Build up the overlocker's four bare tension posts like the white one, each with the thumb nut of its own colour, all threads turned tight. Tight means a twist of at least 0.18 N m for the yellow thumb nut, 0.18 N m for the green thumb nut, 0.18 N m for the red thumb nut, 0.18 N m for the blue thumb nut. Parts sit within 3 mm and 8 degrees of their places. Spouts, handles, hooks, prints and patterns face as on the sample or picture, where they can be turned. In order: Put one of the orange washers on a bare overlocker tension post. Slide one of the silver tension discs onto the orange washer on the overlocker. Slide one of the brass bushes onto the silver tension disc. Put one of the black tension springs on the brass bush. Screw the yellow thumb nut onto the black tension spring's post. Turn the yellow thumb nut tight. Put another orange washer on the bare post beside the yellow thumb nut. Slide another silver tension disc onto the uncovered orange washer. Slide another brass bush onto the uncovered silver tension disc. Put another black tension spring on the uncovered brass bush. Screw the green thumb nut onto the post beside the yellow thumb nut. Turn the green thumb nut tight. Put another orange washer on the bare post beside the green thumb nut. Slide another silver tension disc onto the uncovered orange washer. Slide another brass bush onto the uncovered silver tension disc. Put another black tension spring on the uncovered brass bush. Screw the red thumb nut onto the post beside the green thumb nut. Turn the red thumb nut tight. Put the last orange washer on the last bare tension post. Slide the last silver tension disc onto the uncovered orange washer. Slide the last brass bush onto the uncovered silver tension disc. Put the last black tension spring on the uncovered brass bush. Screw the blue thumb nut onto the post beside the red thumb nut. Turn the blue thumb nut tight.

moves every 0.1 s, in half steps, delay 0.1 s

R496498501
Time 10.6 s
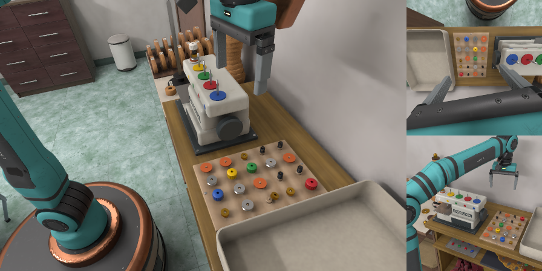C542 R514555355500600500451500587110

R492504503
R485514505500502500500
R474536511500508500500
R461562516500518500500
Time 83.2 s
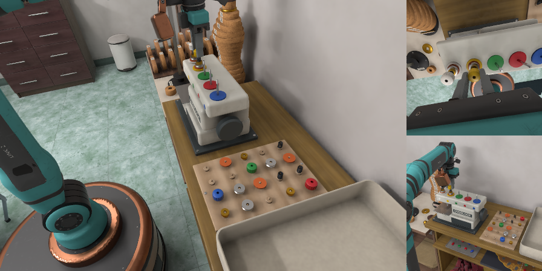C542 R491577435500600500535500406025

R497498499500584500500
R497498499500620500500
R497498499500638500500
R497498499500646500500
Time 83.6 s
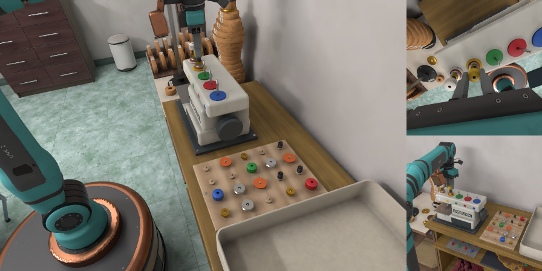C542 R491577435500600500490500400025

R497498499500648500500
R497498499500650500500
R497498499500650500500
R497498499500650500500
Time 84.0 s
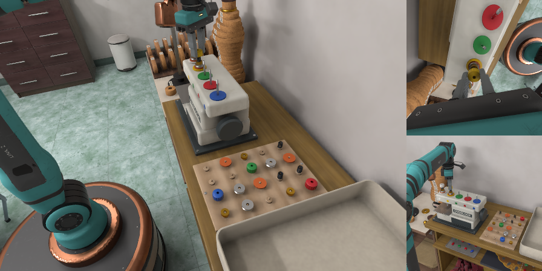C542 R491577435500600500420500439025

R497498497500650500500
R497496497500650500500
R497496497500650500500
R497496497500650500500
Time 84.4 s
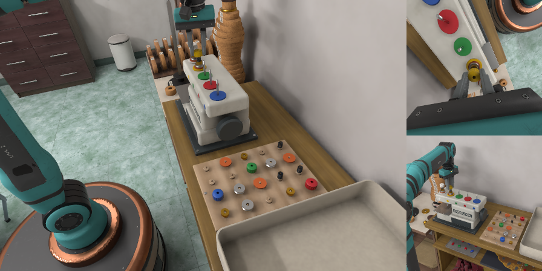C542 R491577435500600500402500518025

R497496497500652500500
R497496497500652500500
R497496497500650500500
R497496497500650500500
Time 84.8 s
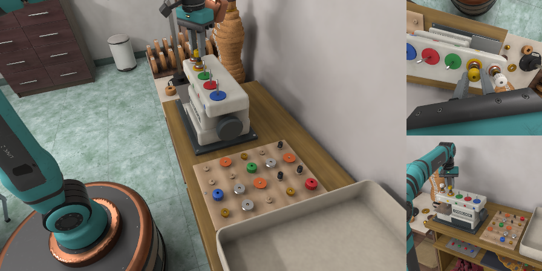C542 R491577435500600500448500586025

R497496499500650500500
R497496499500650500500
R497496499500650500500
R497496499500650500500
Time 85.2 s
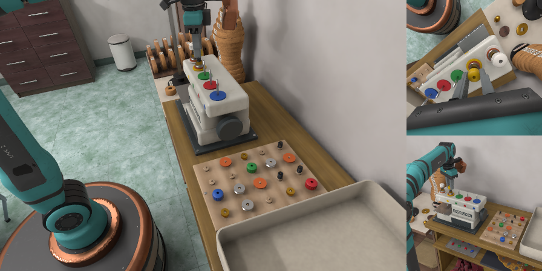C542 R491577435500600500529500596025

R497496499500650500500
R497496499500650500500
R497496499500650500500
R497496499500652500500
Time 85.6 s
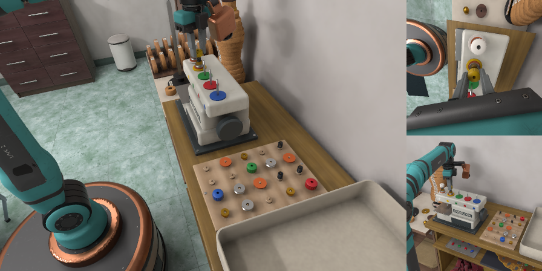C542 R491577435500600500590500543025

R497496499500652500500
R497496499500650500500
R497496499500644500500
R497496499500616500500
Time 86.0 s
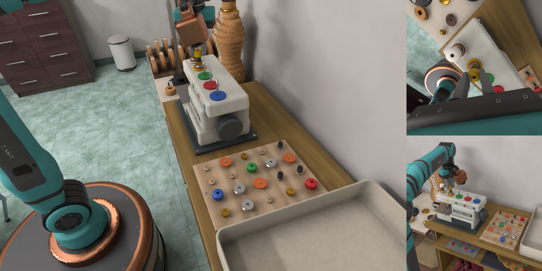C542 R491577435500600500592500461025

R497496499500580500510
R497496499500544500509
R497496499500518500500
R499500498500492500500
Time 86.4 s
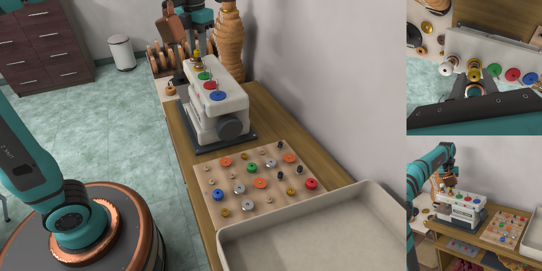C542 R491577435500600500567500426034

R499500498500468500500
R499500498500432500500
R498498501500398500500
R498498501500376500500
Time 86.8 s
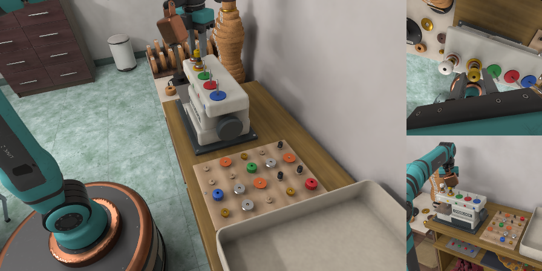C542 R491577435500600500581500441034

R497498499500366500500
R497498499500362500500
R497498499502360499500
R497498499502360499500
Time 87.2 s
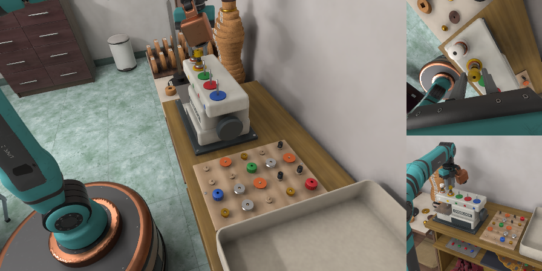C542 R491577435500600500599501511034

R497498499502360499500
R499498498500362500500
R499498498499362498500
R499498498500362500500
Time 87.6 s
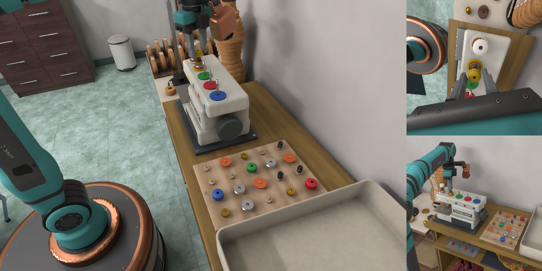C542 R491577435499600500563501578034

R497498499502360499500
R497496499502360499500
R497498499502360499500
R497498499500360500500
